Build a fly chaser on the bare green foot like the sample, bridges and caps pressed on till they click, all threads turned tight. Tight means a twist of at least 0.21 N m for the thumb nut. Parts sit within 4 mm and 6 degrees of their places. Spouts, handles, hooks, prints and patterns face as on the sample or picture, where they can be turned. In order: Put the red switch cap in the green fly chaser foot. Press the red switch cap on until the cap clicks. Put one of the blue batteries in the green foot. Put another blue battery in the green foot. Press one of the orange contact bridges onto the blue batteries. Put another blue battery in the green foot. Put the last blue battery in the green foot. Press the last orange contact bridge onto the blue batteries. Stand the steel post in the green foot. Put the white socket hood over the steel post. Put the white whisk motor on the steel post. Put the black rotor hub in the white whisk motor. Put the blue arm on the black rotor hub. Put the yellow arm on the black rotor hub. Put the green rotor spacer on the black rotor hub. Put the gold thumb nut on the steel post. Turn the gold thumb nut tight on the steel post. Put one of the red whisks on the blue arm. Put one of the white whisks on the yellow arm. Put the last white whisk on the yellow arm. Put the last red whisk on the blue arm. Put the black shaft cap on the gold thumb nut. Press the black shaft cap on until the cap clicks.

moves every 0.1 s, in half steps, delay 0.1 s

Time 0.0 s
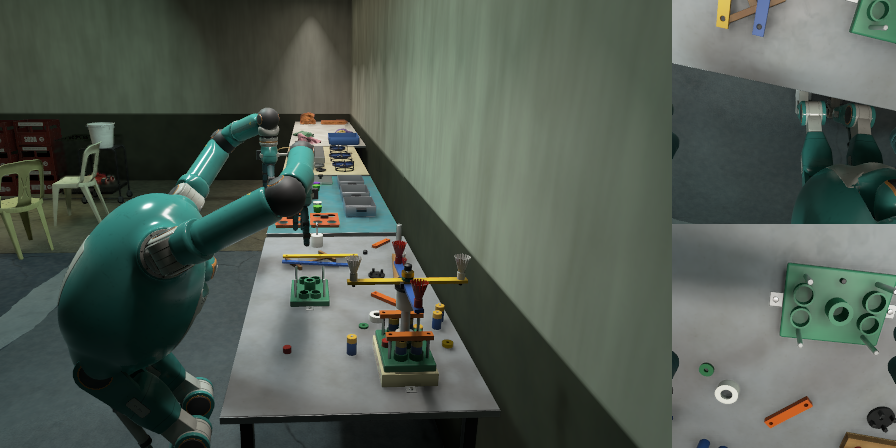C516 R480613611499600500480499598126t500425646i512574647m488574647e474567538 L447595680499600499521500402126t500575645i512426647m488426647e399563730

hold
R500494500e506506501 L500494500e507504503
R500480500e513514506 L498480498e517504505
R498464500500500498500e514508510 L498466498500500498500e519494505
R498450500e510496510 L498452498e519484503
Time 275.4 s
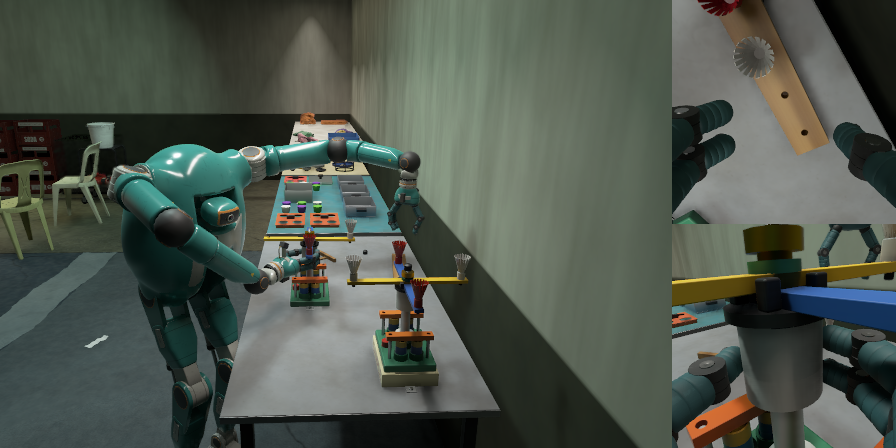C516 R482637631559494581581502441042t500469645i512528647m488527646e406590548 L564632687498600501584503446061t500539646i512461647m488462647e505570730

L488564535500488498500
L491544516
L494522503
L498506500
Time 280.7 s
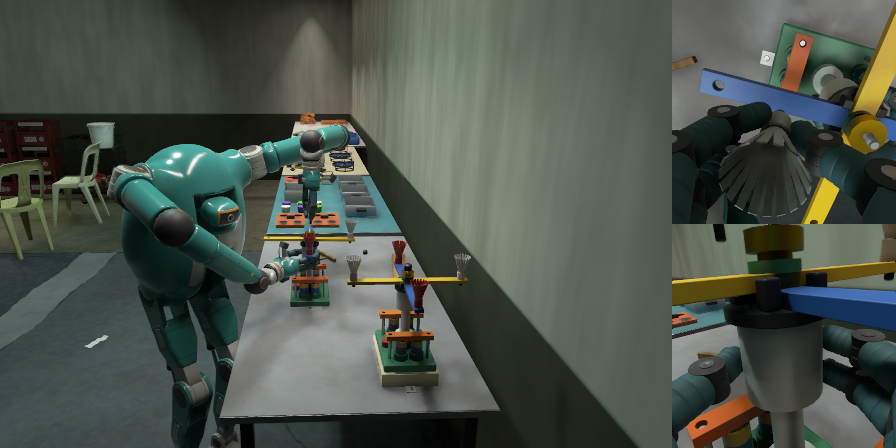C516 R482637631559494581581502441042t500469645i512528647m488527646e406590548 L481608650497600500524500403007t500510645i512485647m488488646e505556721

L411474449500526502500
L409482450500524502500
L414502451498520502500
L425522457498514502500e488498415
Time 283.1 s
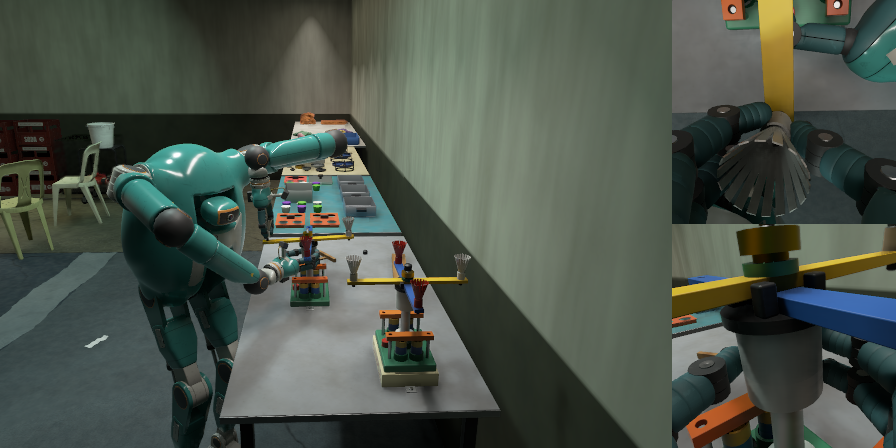C516 R482637631559494581581502441042t500469645i512528646m488528646e405590548 L450618631508599506497507400007t500510645i512485647m488488646e501556676

L498522500501500496500
L498524500501500496500
L500522502501500496500t500488495i500513495m500509496
L500518502
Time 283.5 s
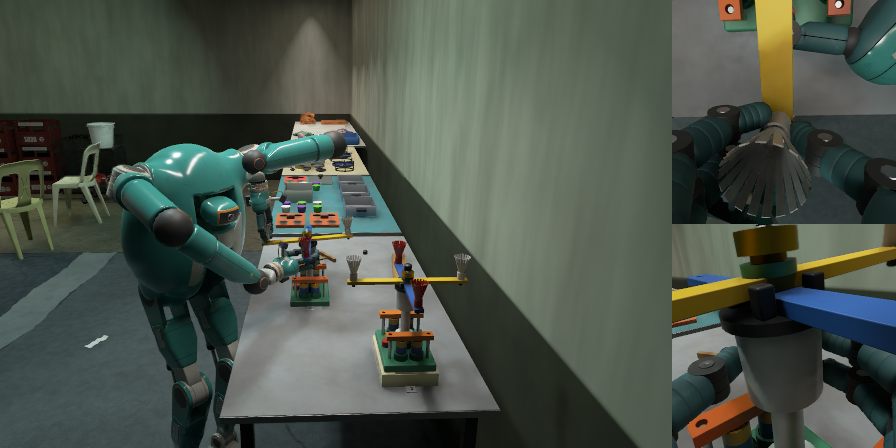C516 R482637631559494581581501441042t500468645i512528646m488528646e405590548 L449621630511599507497508400007t500510645i512485647m488488646e500557674

L502510502
Ri500489498 L506496501499500506500
L511484502498500513500
L513482502499498514500
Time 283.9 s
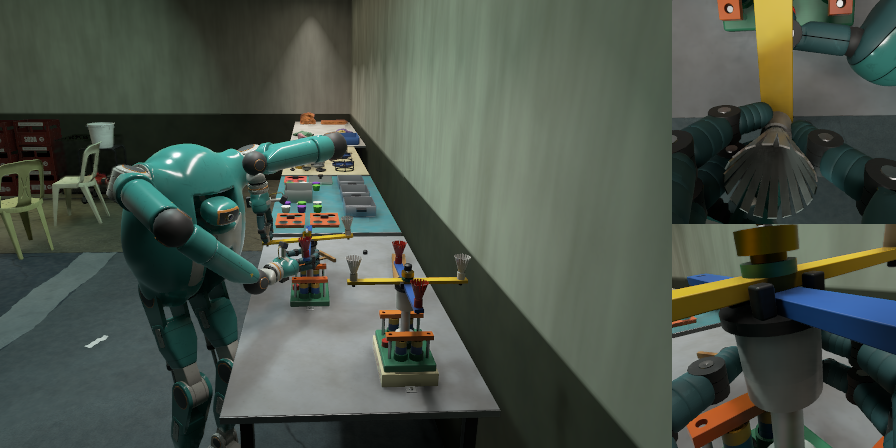C516 R482637631559494581581501441042t500468645i512528646m488528646e405590548 L450621631509599507497507400007t500511646i512485646m488488646e501558674

L511484502499498514500
L506490499
L502496500
hold
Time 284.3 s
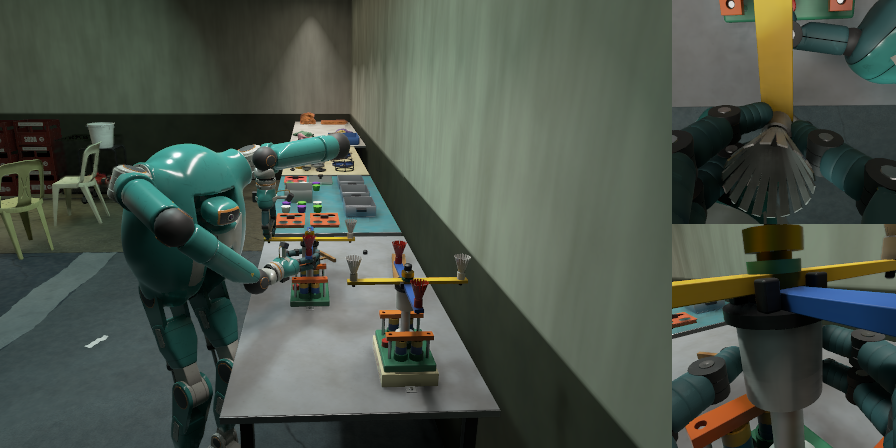C516 R482637631559494581581503441042t500468645i512528647m488527646e406590548 L451619631501600506497506400007t500511646i512485646m488488646e503559680

hold
Lt500494498i500506498m500504499
Lt500501500i500501500m500501500
Lt500502500i500499500m500499500
L500498500t500503500i500497500m500497500
L500484500t500503500i500496500m500496500
L502462500t500510500i500492500m500491500
L505434503t500517500i500485500m500481500
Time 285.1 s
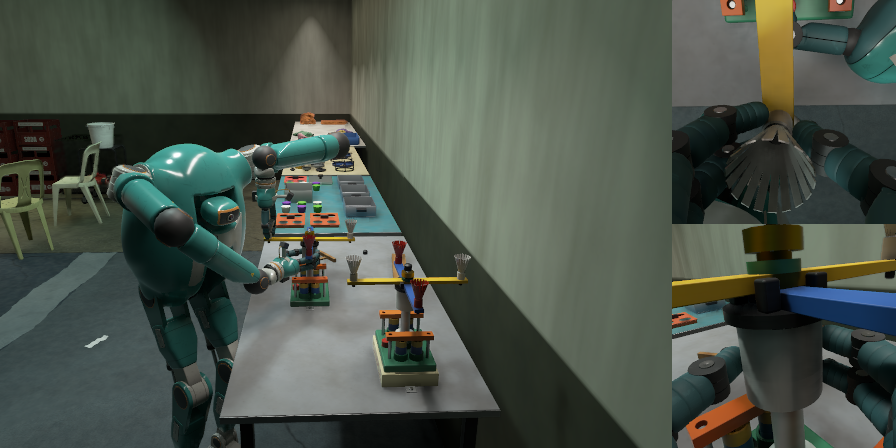C516 R482637631559494581581503441042t500468645i512528647m488527646e406589548 L451617631501600506497506400013t500514646i512482647m488485646e503558681

L514418510t500523500i500478500m500476500
L542432529500498500500t500518499i500484499m500476499
L568462550i500492499m500489499e512486587
L583494562500496502500m500498500
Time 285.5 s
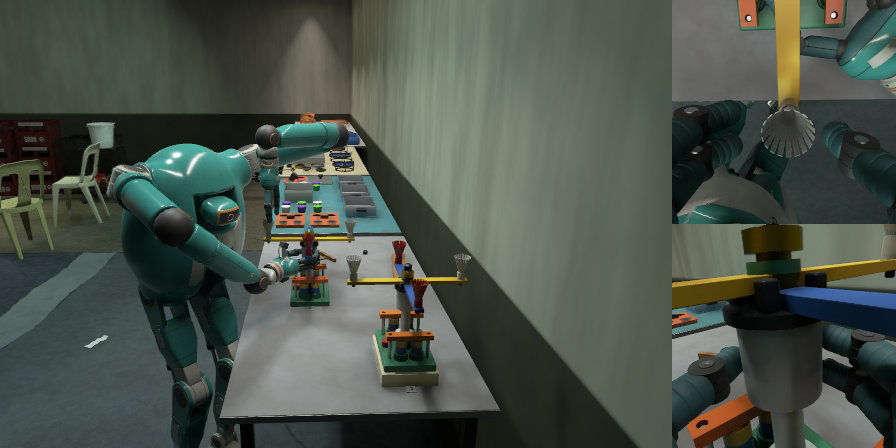C516 R482637631559494581581503441042t500468645i512528647m488527646e406589548 L456602634501600506498506400055t500535646i512464647m488463647e503551688

L587514563500494500500
L586526559500494498500
L582532560500494500500
L582536560500494500500m500501500
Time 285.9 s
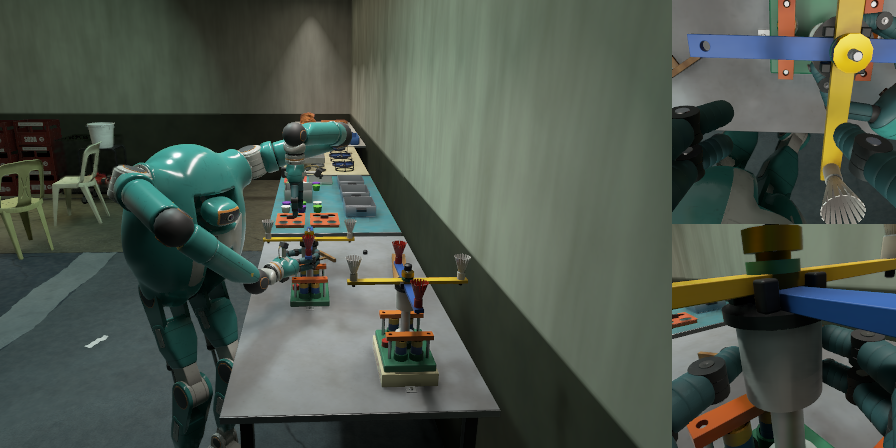C516 R482637631559494581581503441042t500468645i512528647m488527646e406590548 L474603647500600505501505400061t500539645i512462646m488461647e506554711

L584536560500494498500
L584536560500494498500e477508584
L582534560498494500500
L582534560498494500500
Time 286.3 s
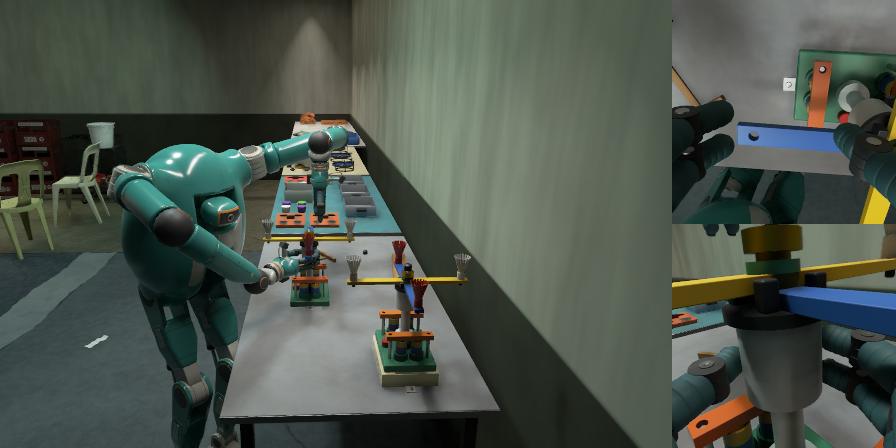C516 R482637631559494581581503441042t500468645i512528647m488527646e406590548 L493611660499600505506505400061t500539645i512462646m488461647e502559731

L582536560500494498500
L583536562500494498500
L585534562500494498500
L584534560500494498500
